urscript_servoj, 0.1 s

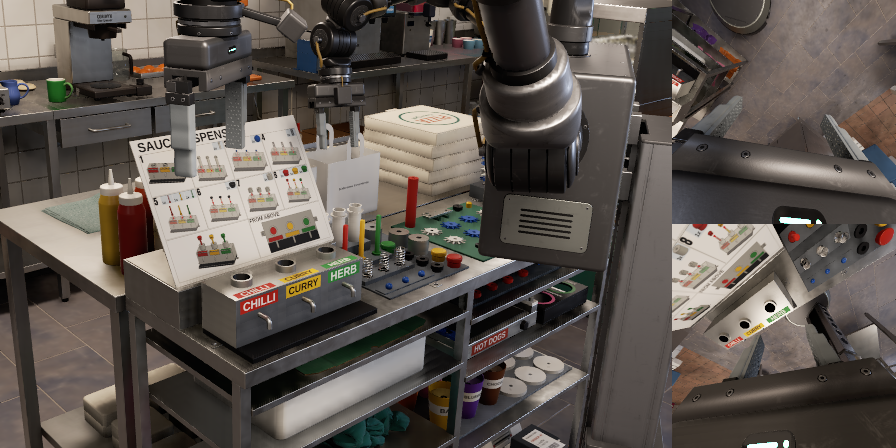R joints 126 41 -129 104 -66 35 20, 489 -309 331, -15 18 -97, -77 -64 0, 59. L joints -6 142 9 102 -75 50 117, 387 501 523, 0 0 -100, 0 100 0, 110. Torso joints 920. Base. Camera 23 1252 746, 27 -90 -34, -95 -30 3
servoj([2.2058, 0.7167, -2.2435, 1.8163, -1.1518, 0.6161, 0.3548]) # right
rq_move(118) # right
servoj([-0.0962, 2.4824, 0.1538, 1.7871, -1.3005, 0.8767, 2.0366]) # left
rq_move(0) # left
set_torso([0.920])
set_base([0.000, 0.000, 0.0000])

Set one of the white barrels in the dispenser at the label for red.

servoj([2.1447, 0.8756, -2.1779, 1.7737, -1.1890, 0.5232, 0.6571]) # right
rq_move(130) # right
servoj([-0.0963, 2.4815, 0.1532, 1.7877, -1.3003, 0.8753, 2.0364]) # left
set_base([0.000, 0.000, -0.0002])
